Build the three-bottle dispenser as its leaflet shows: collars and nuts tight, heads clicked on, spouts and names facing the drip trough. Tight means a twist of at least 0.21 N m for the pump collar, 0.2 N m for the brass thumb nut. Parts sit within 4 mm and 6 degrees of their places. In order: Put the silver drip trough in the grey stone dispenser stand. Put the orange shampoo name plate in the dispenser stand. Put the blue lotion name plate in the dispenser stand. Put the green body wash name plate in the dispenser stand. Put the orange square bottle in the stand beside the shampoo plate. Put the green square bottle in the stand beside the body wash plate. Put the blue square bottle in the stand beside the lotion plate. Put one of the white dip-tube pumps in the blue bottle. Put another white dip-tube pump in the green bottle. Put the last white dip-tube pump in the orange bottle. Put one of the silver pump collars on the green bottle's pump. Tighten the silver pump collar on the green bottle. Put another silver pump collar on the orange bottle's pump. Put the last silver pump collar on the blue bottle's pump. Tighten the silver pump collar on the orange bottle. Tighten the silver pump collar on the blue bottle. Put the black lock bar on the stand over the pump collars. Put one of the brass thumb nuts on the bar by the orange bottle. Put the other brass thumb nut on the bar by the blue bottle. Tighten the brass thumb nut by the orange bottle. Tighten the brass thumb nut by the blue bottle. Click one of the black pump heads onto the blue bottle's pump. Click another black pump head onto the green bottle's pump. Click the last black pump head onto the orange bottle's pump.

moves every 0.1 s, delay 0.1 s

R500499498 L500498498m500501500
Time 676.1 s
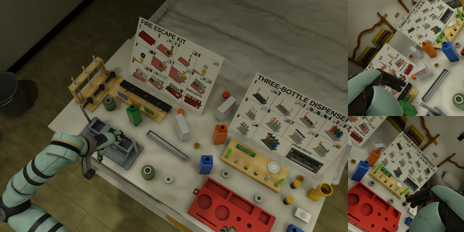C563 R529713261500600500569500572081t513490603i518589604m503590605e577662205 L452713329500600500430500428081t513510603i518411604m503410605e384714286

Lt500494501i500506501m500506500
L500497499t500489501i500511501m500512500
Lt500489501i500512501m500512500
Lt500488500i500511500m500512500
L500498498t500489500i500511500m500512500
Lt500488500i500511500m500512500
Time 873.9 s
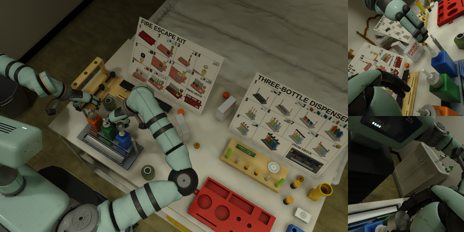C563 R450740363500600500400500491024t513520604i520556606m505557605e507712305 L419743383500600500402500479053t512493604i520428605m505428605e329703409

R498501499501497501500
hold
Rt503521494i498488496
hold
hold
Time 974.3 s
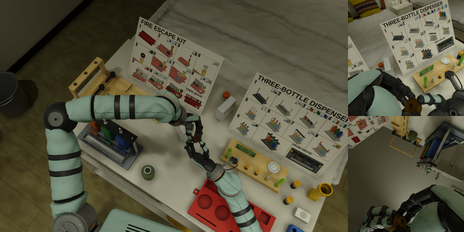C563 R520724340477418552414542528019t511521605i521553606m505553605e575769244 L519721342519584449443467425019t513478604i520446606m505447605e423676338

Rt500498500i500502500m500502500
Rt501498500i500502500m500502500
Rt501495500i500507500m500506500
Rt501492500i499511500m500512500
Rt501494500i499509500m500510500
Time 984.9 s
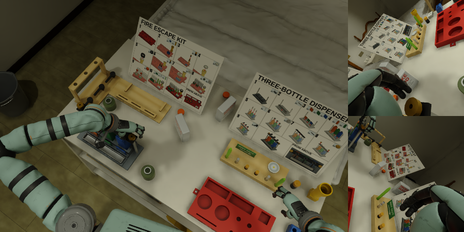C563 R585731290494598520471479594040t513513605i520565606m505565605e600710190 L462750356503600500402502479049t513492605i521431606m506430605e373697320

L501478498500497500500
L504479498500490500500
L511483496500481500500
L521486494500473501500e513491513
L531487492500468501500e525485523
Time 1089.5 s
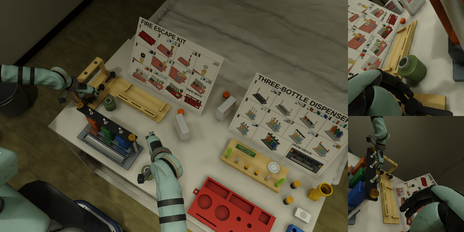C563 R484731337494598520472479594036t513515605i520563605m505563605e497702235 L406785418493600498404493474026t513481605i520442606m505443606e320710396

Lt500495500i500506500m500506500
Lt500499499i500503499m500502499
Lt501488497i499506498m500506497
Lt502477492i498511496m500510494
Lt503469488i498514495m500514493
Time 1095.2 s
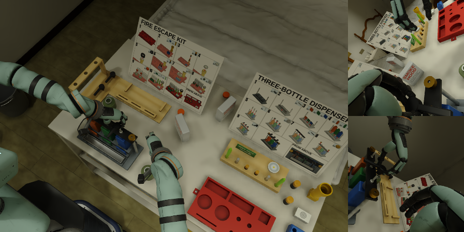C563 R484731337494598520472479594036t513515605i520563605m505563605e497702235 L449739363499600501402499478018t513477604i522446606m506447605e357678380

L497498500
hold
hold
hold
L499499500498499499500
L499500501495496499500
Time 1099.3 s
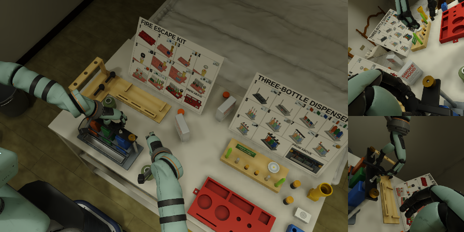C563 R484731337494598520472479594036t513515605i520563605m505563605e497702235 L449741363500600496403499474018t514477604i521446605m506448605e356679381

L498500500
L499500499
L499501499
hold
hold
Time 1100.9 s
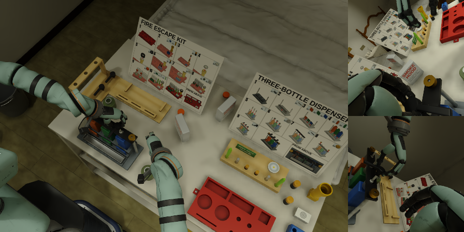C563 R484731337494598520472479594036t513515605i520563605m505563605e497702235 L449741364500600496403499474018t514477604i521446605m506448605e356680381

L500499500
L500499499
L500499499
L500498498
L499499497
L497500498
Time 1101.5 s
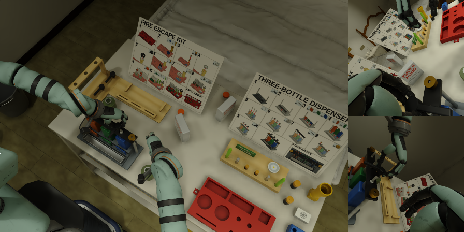C563 R484731337494598520472479594036t513515605i520563605m505563605e497702235 L449741364500600496403499474018t514477604i521446605m506448605e357680381

L497500500
L499500500
L500501499
hold
L499501500
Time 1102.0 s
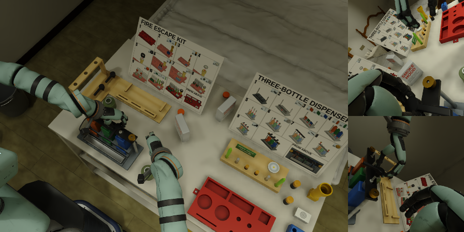C563 R484731337494598520472479594036t513515605i520563605m505563605e497702235 L449742363500600496403499474018t514477604i521446605m506448605e357680381

L498501500
L498501500
L498502500
hold
hold
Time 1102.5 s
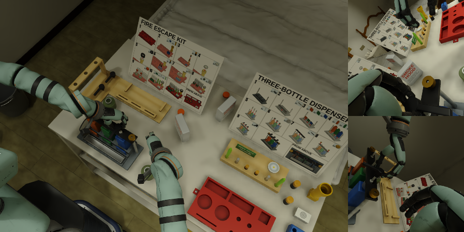C563 R484731337494598520472479594036t513515605i520563605m505563605e497702235 L449742363500600496403499474018t514477604i521446605m506448605e357680381

hold
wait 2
L498499499
L498498500
L498499501
L499500500
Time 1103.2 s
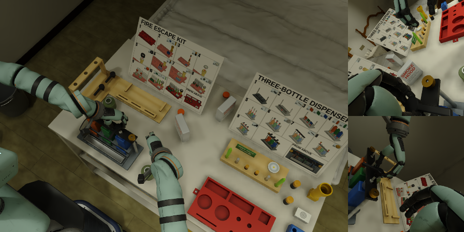C563 R484731337494598520472479594036t513515605i520563605m505563605e497702235 L449742364500600496403499474018t514477604i521446605m506448605e357680381

L499501500
hold
L498502499
L498501499
L499499500
hold
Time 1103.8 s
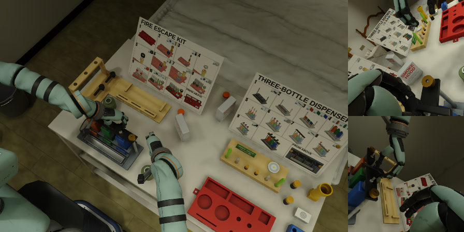C563 R484731337494598520472479594036t513515605i520563605m505563605e497702235 L450743364500600496403499474018t514477604i521446605m506448605e357680381

L499500499
L498501499
hold
L499502500
L499502500
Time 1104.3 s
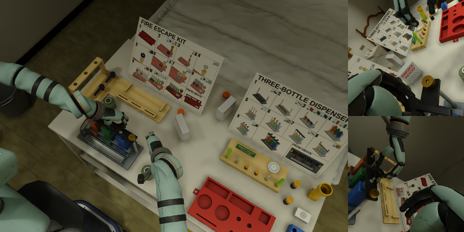C563 R484731337494598520472479594036t513515605i520563605m505563605e497702235 L450743364500600496403499474018t514477604i521446605m506448605e358681381

hold
L498501500
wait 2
L498500499
hold
L499499500
hold
Lt502472489
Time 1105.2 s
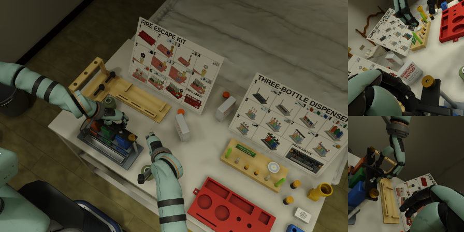C563 R484731337494598520472479594036t513515605i520563605m505563605e497702235 L450743364500600496403499474018t514477604i521446605m506448605e358680381

hold
hold
L498501500
L498504500
L498506499
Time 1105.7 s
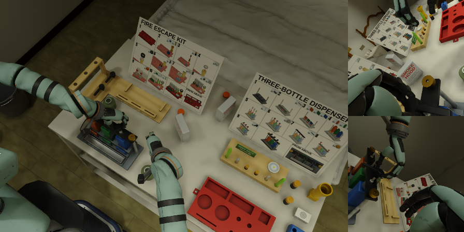C563 R484731337494598520472479594036t513515605i520563605m505563605e497702235 L450743364500600496403499474018t513477604i521446605m506448605e358680381

L499508500
L499508500
L498508500
hold
L498504500
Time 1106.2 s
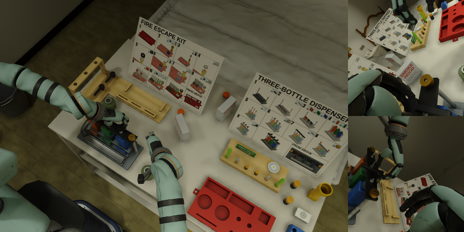C563 R484731337494598520472479594036t513515605i520563605m505563605e498702235 L450744363501600496403499474018t512477604i521447605m506448605e358681381

L498502500
L498499500
hold
hold
L498499500t505472489
hold
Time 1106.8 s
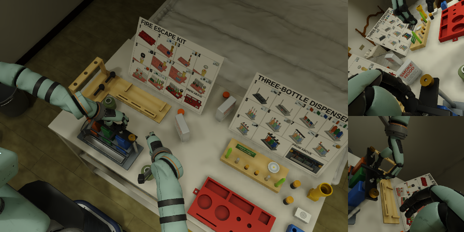C563 R484731337494598520472479594036t513515605i520563605m505563605e497702235 L450744364500600495403499474018t512477604i521447605m506448605e358681381

Lt503478493i497513496m499510496
Lt501492498i499505499m500503499
Lt499500500i500499500m500499500
Lt500501500m500499500
Lt500502500i500498500m500498500
Lt500502500i500498500m500498500
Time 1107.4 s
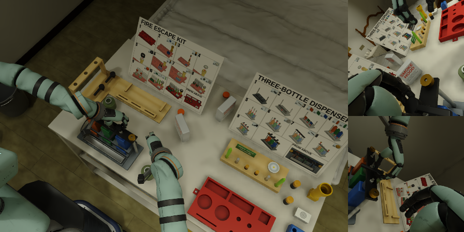C563 R484731337494598520472479594036t513515605i520563605m505563605e497702235 L450744364500600496403499474022t513479605i521444606m505446606e358681381

Lt500505500i500495500m500493500
Lt500509500i500489500m500488500
Lt500510500i499488500m500487500
hold
hold
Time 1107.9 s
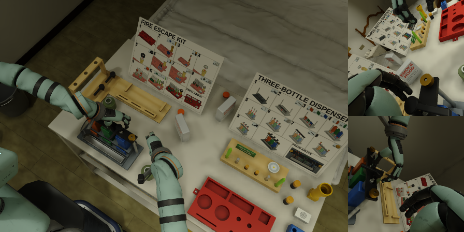C563 R484731337494598520472479594036t513515605i520563605m505563605e497702235 L450744364500600496403499474043t512488605i520433606m505433606e358681381

Lt500501500
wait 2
L499497499
L498488500
L497480502
L493480510
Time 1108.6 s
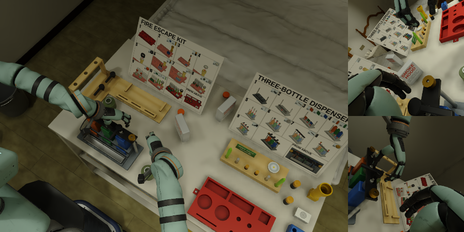C563 R484731337494598520472479594036t513515605i520563605m505563605e497702235 L450740364500600496403499474048t512491604i520431606m505431606e357679381

L488485521500500501500
L482494535
L478504546501500501500
L476512550501499502500
L475518551
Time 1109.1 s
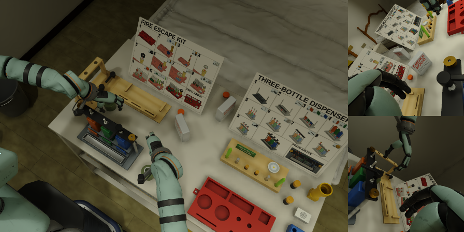C563 R484731337494598520472479594036t513515605i520563605m505563605e497702235 L442738382499600496403498474048t512491604i520431606m505431606e348683386

L475521550501500501500e480520512
L476523548501500501500
L477524547
L477526547501500501500
L477529547
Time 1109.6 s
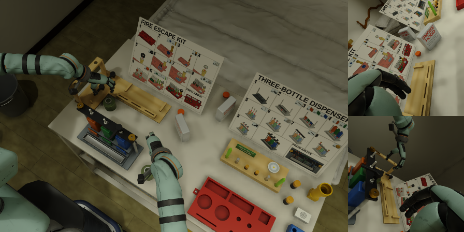C563 R484731337494598520472479594036t513515605i520563605m505563605e497702235 L429752409497600497404496474048t512491604i520431606m505431606e336694393

L478530545501499501500
L479532542501499502500
L481533536
L487530525
L492524515501499501500
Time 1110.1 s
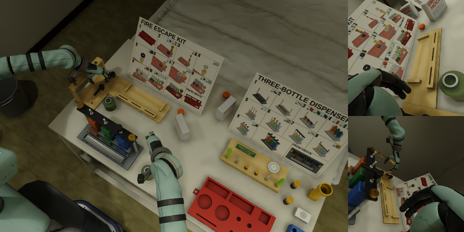C563 R484731337494598520472479594036t513515605i520563605m505563605e497702235 L418772434494600497404494473048t512491604i520431606m505431606e334712396

L496513506
L499503501501500500500
hold
hold
hold
hold
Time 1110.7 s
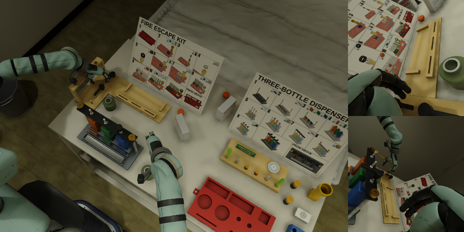C563 R484731337494598520472479594036t513515605i520563605m505563605e497702235 L417775436493600498404493473048t512491604i520431606m505431606e334715396

hold
L500498498
hold
L499498499
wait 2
L499506499t500495500i500504500m500506500
L499513499500501500500e506507500
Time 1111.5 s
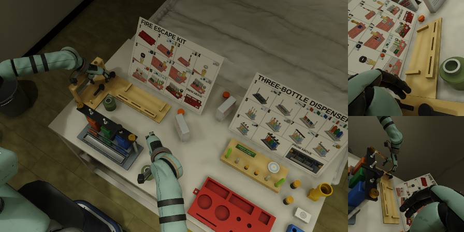C563 R484731337494598520472479594036t513515605i520563605m505563605e497702235 L417776435494600498404493473048t512490605i520431606m505431606e335715396

L499516499t500495500i500505500m500506500
L499515499t500496500i500505500m500506500
L498512499t500496500i500506500m500506500
L499507499t500496500i500506500m500506500
L499503499t500496500i500506500m500506500
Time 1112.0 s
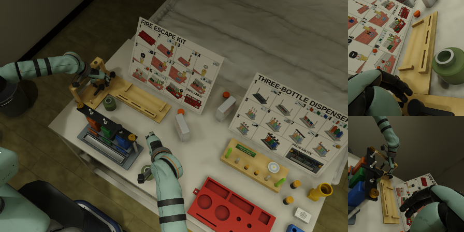C563 R484731337494598520472479594036t513515605i520563605m505563605e497702235 L417784435493600498404493474032t513484605i520439606m505441606e336719396

Lt500496500i500506500m500506500
Lt500495500i500506500m500506500
Lt500495500i500506500m500506500
Lt500499500i500503500m500502499
Lt501489497i499506498m500507497
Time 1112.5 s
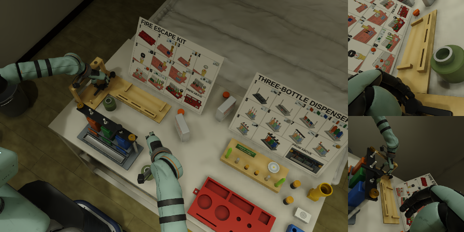C563 R484731337494598520472479594036t513515605i520563605m505563605e497702235 L417785435493600498404493474022t513480605i520445606m505447607e336719396

Lt502477493i498511496m499511494
Lt503470488i498515494m499515492
hold
Lt503471488i498516494m499516492
L499496498
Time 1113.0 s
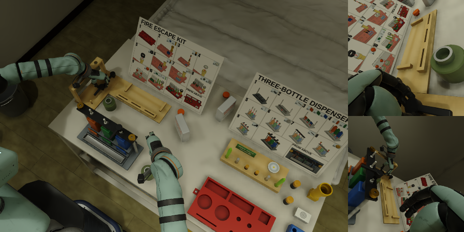C563 R484731337494598520472479594036t513515605i520563605m505563605e497702235 L417785435493600498404493474018t512478604i521446606m505447606e336719396

L499487499t504472489
L499476499
L500462495t504475491i497515495m501514494
L502451488500499500500t503480493i497512496m501511495
L504447478t502478493i497513496m501512495e496467497
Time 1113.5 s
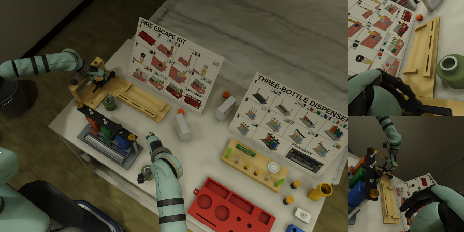C563 R484731337494598520472479594036t513515605i520563605m505563605e497702235 L417772434493600498404493473018t513477604i521446606m504448606e333710396

L507448468500499500500t502475491i496515495m501513494e496466495
L510452459500499499500t502473489i497516494m500514493e496467493
L511457453t503471488i497517493
L512462449499499500500m499515492
L513467447499499500500
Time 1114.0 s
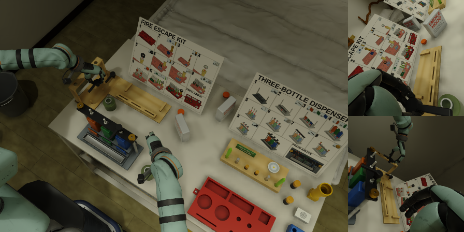C563 R484731337494598520472479594036t513515605i520563605m505563605e497702235 L423747414495600499404495471018t513478604i521447606m504448606e331692392

L514472445
L514477442499499500500
L513484443500499499500
L512493448500499499500e518482489
L508504462e517489492
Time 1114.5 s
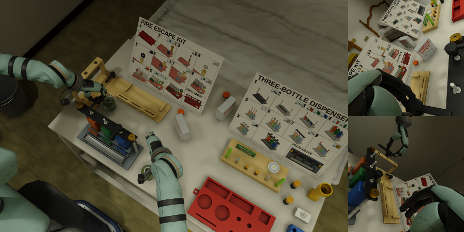C563 R484731337494598520472479594036t513515605i520563605m505563605e497702235 L430735383495600499405495469018t513478604i521447605m506448606e338679386

L504512477499499500500
L501509490
hold
hold
hold
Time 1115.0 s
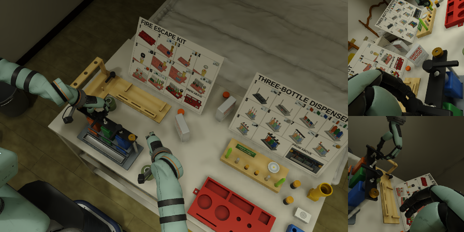C563 R484731337494598520472479594036t513515605i520563605m505563605e497702235 L433739375495600499405495468018t513478604i521447605m506448606e341678385

L499499499
L500499498501502499500
L502499497501503499500
L503498497501504499500
L502498498502504499500
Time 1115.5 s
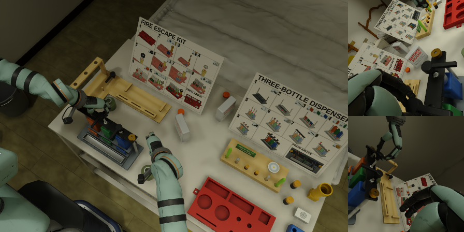C563 R484731337494598520472479594036t513515605i520563605m505563605e497702235 L433739374496600499405496470018t513478604i521447605m506448606e342678385

L500500499501502499500
L499502499
L498503499
L498503499
L499503500
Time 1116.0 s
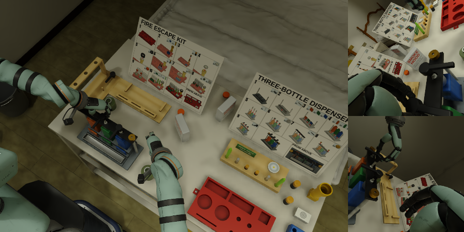C563 R484731337494598520472479594036t513515605i520563605m505563605e497702235 L434740373497600501404497474018t513478604i521447605m506448606e342680386

L499503500
L499503499
L498503499
hold
L499502500
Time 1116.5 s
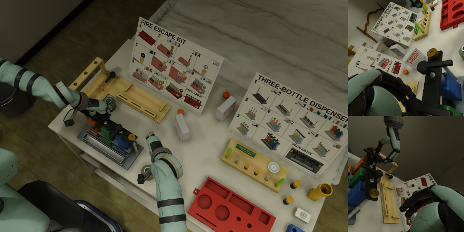C563 R484731337494598520472479594036t513515605i520563605m505563605e497702235 L434742373497600501404498474018t513478604i521447605m506448606e343680386

hold
Lt505470488m499514493
hold
L498502499
L499504499
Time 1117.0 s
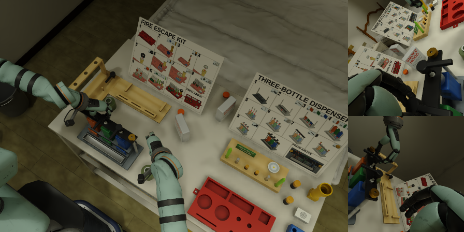C563 R484731337494598520472479594036t513515605i520563605m505563605e497702235 L434742374497600501404498474018t513478604i521447605m506449606e343681386

L499506499
L499508499
L498508500
L498507500
hold
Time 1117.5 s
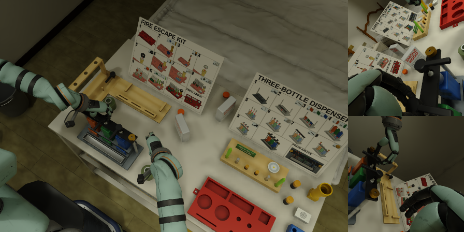C563 R484731337494598520472479594036t513515605i520563605m505563605e498702235 L434744373497600501404498474018t514478604i521447605m506448605e343682386

hold
L499501499
L499499499
hold
hold
L498499499
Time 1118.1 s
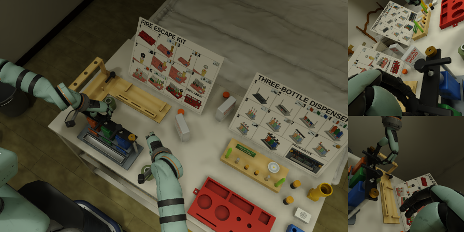C563 R484731337494598520472479594036t513515605i520563605m505563605e497702235 L435744373497600501404497474018t514478604i521447605m506448606e343681386

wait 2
Lt503477492i497513495m499511495
L499499499t501492498i499504499m499504499
Lt500501500i500499500m500499500
L499497500t500501500i500499500m500499500
L499490501t500501500i500498500m500498500
L499483504t500502500i500498500m500498500
L501486517500500500500t500505500i500495500m500493500
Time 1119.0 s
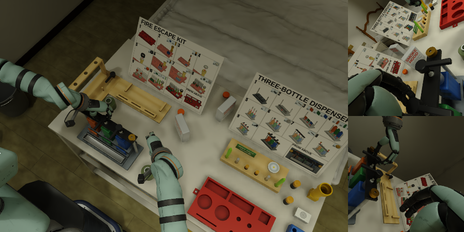C563 R484731337494598520472479594036t513515605i520563605m505563605e497702235 L435741374497600501404497474023t513480605i521445606m506446606e343680386

L503494532499500501500t500509500i499490500m500488499
L505503546t500510500i499488500m500486499
L507510554500500501500t499507500
L507515556500500501500m499495500
L507518555t500501500e514528507
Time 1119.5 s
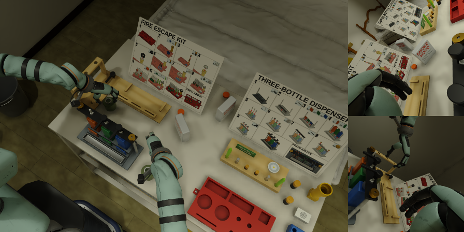C563 R484731337494598520472479594036t513515605i520563605m505563605e497702235 L438741393495600499404495474045t513490605i521433606m506432605e343687389

L506521553500500500500e517530505
L506523547e522531503
L504523535501500500500
L502522521
L500513509501500500500
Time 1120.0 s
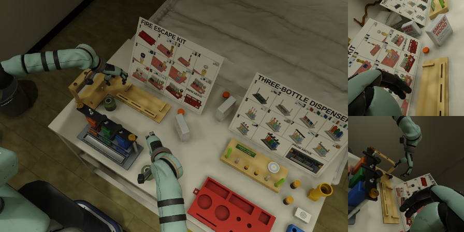C563 R484731337494598520472479594036t513515605i520563605m505563605e497702234 L442754420494600498403493475048t513491605i520431606m505431605e352702391

L499503502
hold
hold
B501501500
B505507501
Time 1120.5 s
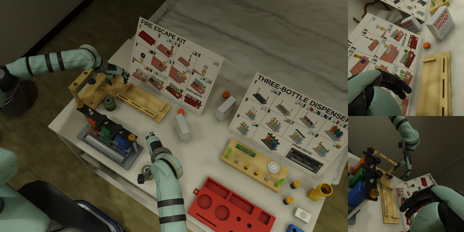C563 R484731337494598520472479594036t513515605i520563605m505563605e497702235 L442757422493600498403493475048t513491605i520431606m505431605e354705392

B514519502
L497500503 B522531502
B528539503
B530541504
B528538504
